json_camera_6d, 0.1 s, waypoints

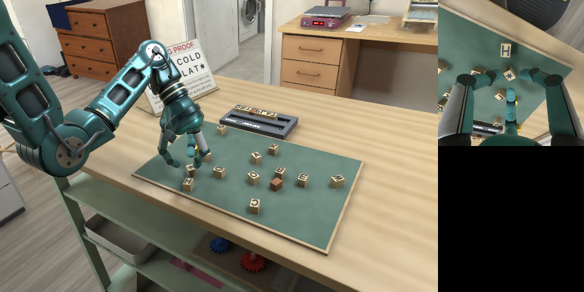R -75 31 753, 6 83 55, -77 -31 55, 38, tips 0 -27 152, 24 14 152, -24 14 153. Base. Camera 494, -6 -83 -55
{"arm": {"position": [-0.075, 0.031, 0.753], "rotation": [-0.629, 0.463, -0.624, -0.775, -0.308, 0.552], "gripper": 0.038, "thumb": [0.000, -0.027, 0.152], "index": [0.024, 0.014, 0.152], "middle": [-0.024, 0.014, 0.153]}, "base": [0.000, 0.000, 0.000]}

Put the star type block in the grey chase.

{"arm": {"position": [-0.075, 0.033, 0.755], "rotation": [-0.626, 0.472, -0.621, -0.777, -0.308, 0.549], "gripper": 0.037, "thumb": [0.000, -0.027, 0.153], "index": [0.024, 0.014, 0.152], "middle": [-0.024, 0.014, 0.153]}, "base": [0.000, 0.000, 0.000]}
